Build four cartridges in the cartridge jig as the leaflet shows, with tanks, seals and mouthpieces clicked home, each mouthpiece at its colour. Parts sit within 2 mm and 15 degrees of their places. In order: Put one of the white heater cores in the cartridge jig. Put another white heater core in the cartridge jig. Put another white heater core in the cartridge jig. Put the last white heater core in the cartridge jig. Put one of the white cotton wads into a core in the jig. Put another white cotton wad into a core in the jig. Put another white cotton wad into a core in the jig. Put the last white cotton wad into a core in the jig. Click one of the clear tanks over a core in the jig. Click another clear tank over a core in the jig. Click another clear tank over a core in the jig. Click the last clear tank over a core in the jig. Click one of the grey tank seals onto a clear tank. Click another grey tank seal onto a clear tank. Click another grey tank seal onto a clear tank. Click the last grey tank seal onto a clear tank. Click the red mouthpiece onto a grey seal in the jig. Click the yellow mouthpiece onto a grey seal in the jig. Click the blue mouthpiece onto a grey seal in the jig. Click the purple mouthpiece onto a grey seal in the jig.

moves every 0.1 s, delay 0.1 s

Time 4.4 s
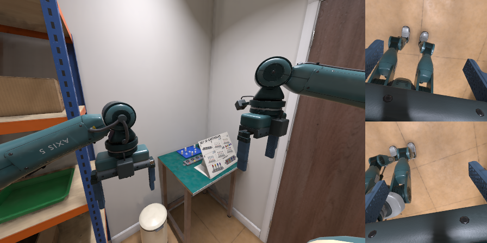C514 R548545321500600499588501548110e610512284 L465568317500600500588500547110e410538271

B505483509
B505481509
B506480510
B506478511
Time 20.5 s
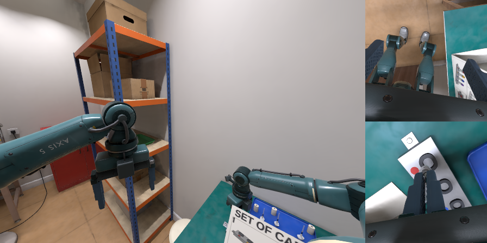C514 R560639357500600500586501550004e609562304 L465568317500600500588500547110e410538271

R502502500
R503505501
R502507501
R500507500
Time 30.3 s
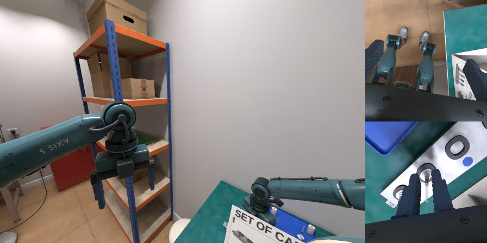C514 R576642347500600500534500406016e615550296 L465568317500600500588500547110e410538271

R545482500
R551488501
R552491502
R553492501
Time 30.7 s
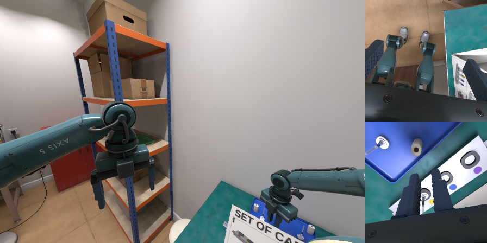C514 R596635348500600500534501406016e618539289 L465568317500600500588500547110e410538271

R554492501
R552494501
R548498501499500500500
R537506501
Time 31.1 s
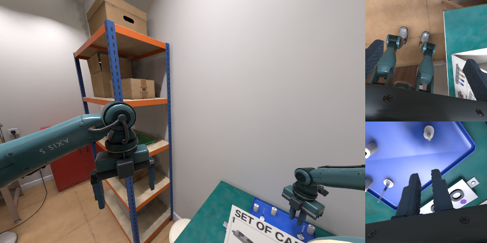C514 R619632349499600501534501406016e618535286 L465568317500600500588500547110e410538271

R523513501500500500500
R511509500
R503503500
hold
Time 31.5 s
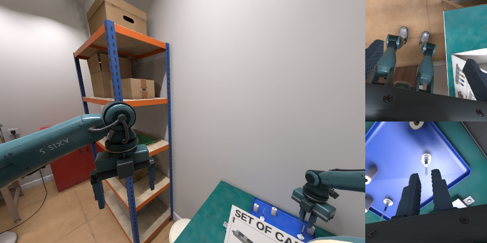C514 R628636349499600500534501406016e618538287 L465568317500600500588500547110e410538271

hold
R500510501
R501520501
R501525500
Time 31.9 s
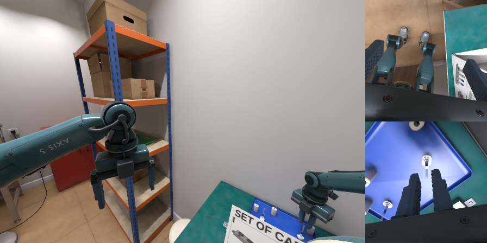C514 R629639349499600500533500406016e618539288 L465568317500600500588500547110e410538271

R500525500
R499521500
R500515500
R500508500
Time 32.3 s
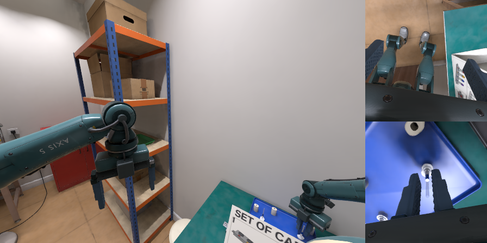C514 R628649349499600500533500406016e617545292 L465568317500600500588500547110e410538271

R500502500
hold
hold
R500500500500500500484
hold
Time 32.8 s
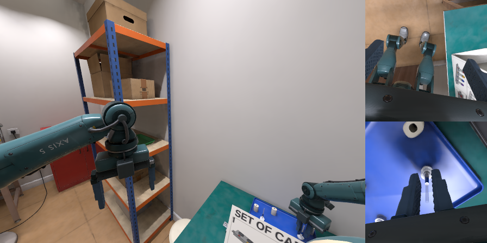C514 R629650349499600500533500406016e617546293 L465568317500600500588500547110e410538271

hold
hold
hold
hold
R497489500500493500500
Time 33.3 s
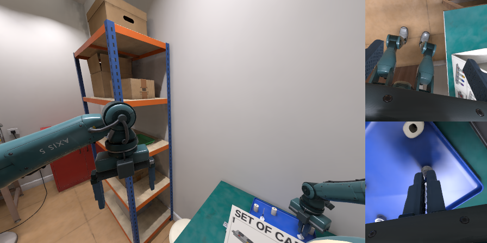C514 R629650349499600500533500406004e617546293 L465568317500600500588500547110e410538271

R494480499500484500500
R490481497500477500500
R484487495500472500500
R481491495500469500500
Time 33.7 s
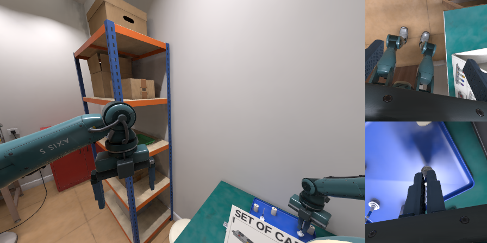C514 R626644349499600500553501415004e618542290 L465568317500600500588500547110e410538271

R479494495500468500500
R479496495499469500500
R479496495499469500500
R478496495500469501500e502499495
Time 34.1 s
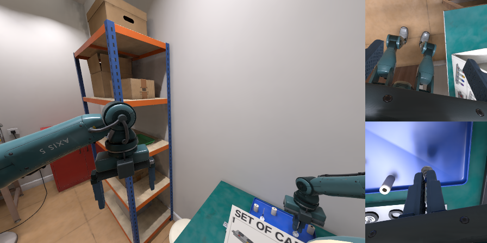C514 R617640346500600500586500449004e618538288 L465568317500600500588500547110e410538271

R478497495500470501500
R479498495500470500500
R479498495500469500500
R479497495500469500500
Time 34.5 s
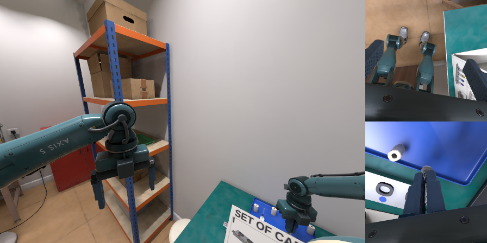C514 R607639344499600500600501495004e619537286 L465568317500600500588500547110e410538271

R478497495500469500500
R478498495500469500500
R478499494500470500500
R479499494500470500500
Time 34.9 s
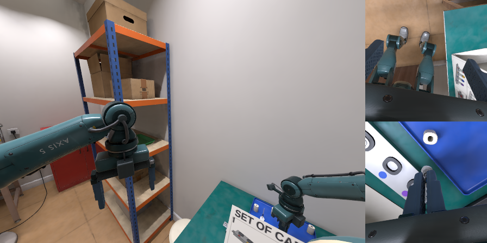C514 R598638341499600500591500542004e619537286 L465568317500600500588500547110e410538271

R479500495500469500500
R478502495499469500500
R479505495499470500500
R484510496500473500500
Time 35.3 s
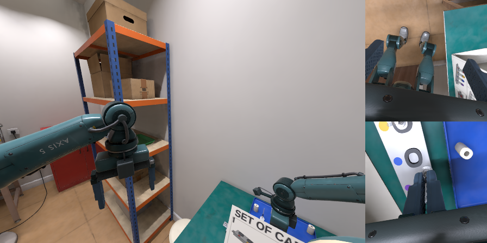C514 R588638339499600500561500579004e619538287 L465568317500600500588500547110e410538271

R490513497500477500500
R495509499500487501500
R498503500
R500500499500500500500
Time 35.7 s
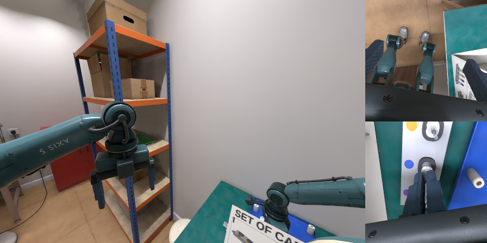C514 R583642338499600500532501595004e618541289 L465568317500600500588500547110e410538271

R500500499
hold
R500502500
R501504500500500499500
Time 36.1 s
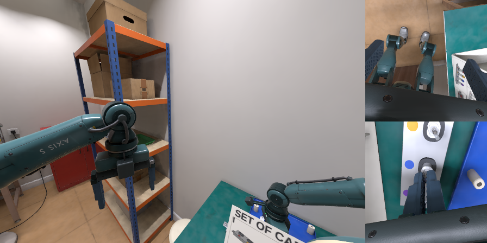C514 R583642337499600500532501595004e618541289 L465568317500600500588500547110e410538271

R501504500
R500504500
R500505500
R500506500
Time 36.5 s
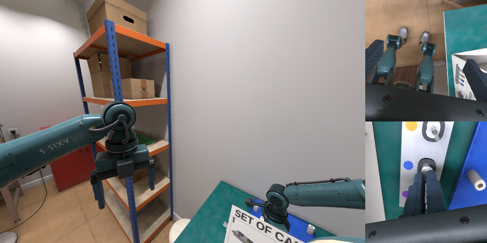C514 R583644337500600500532500595004e618542290 L465568317500600500588500547110e410538271

R500505500
R500503500
R500503500
R500503500
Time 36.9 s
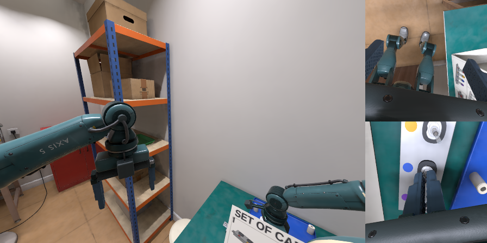C514 R583646337500600500532500595004e618543291 L465568317500600500588500547110e410538271

hold
hold
R500501500500500500514
R500501500500500500512
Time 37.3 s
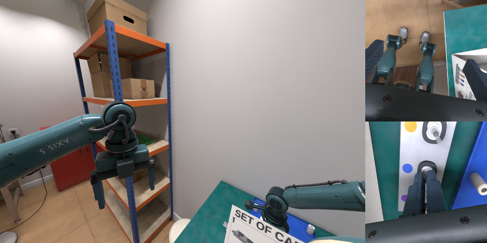C514 R583647337500600500532500595004e617543291 L465568317500600500588500547110e410538271

hold
hold
hold
hold
R500482500
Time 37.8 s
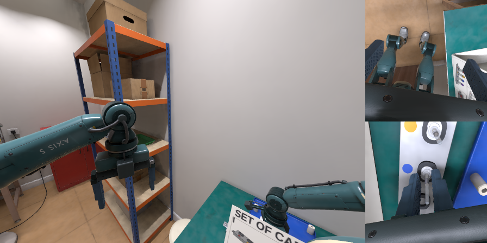C514 R583647337500600500532500595016e617543291 L465568317500600500588500547110e410538271

R500464501
R501454503500503500500e505482482
R503454507500506501500
R510465521500509501500
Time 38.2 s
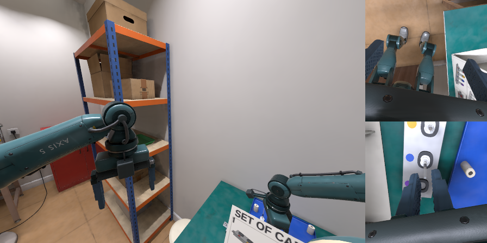C514 R584631339500600500535500594016e619537286 L465568317500600500588500547110e410538271

R516479534499511500500
R518496542499511500500
R519510544500511500500
R519518543501511500500
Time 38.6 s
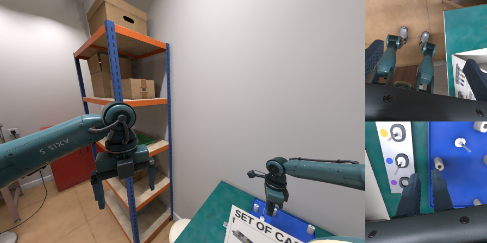C514 R590624354499600499549501587016e618540288 L465568317500600500588500547110e410538271

R518521539501510500500
R513522528501508499500
R508521516501506499500
R504514507
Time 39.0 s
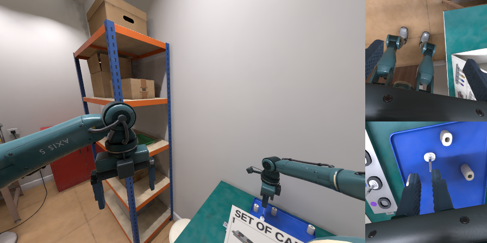C514 R597633368498600500561501579016e614552298 L465568317500600500588500547110e409538271

R501505502500501499500
hold
hold
R500510499
